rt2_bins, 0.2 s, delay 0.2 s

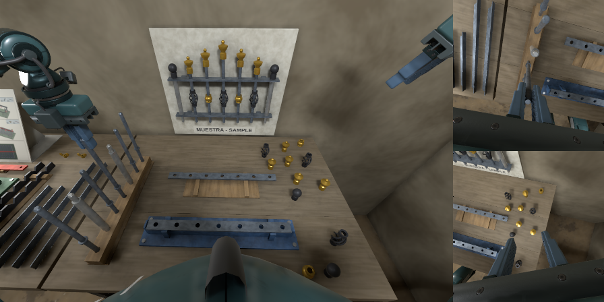R 491 -377 419, 37 18 -91, 42 -91 0, 44. L 450 351 274, 1 0 -100, -2 -100 0, 12. Base. Head 0 43. Camera 112 0 565, 73 0 -69, 0 -100 0

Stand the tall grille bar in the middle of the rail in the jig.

0 128 128 128 128 128 128 153 125 114 153 128 128 128 255 128 128 128 128 128
